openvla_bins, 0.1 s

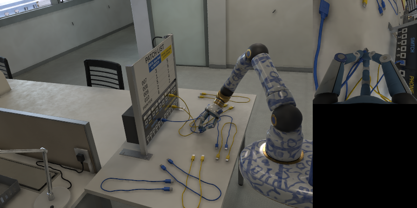R 249 130 1575, -57 82 -6, -79 -52 33, 4, tips 0 -12 146, 2 1 141, -10 11 146. Base. Camera 938, -12 -87 -47

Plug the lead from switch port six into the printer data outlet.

128 127 127 128 128 128 0 128 128 128 129 128 128 127 129 129 128 128 128
